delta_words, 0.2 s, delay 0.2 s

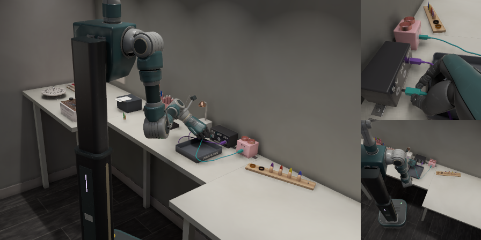R 172 778 1674, 50 79 34, 57 -1 -82, 3, tips 16 33 124, 16 57 126, 6 45 66, -10 42 58, -22 41 53. Base. Camera 823, 2 38 92, 100 -4 0

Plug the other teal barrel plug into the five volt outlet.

R right 4 down 3 away 5 tipnear 1 cw 1 close 3t502504499i500495499m500500500r500500500l500500500 B500500500
